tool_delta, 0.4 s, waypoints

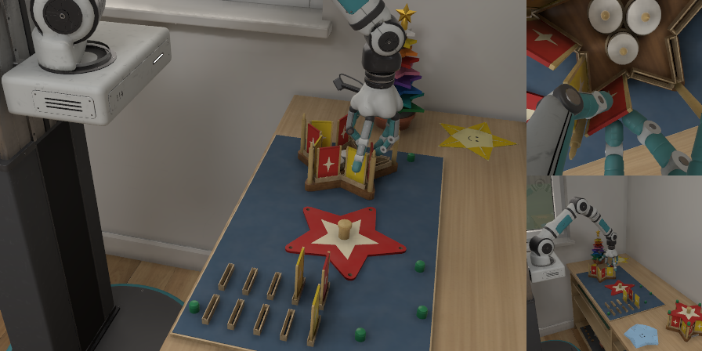R 236 691 1181, 0 100 0, 99 0 -10, 16, tips 0 -16 146, 112 -36 129, 9 13 147, -10 13 147, -112 -37 130. Base. Camera 1561, 0 54 84, 100 0 0

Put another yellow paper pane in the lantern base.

R492497471500500500501t500500500i500500500m500500500r500500500l500500500 B500500500
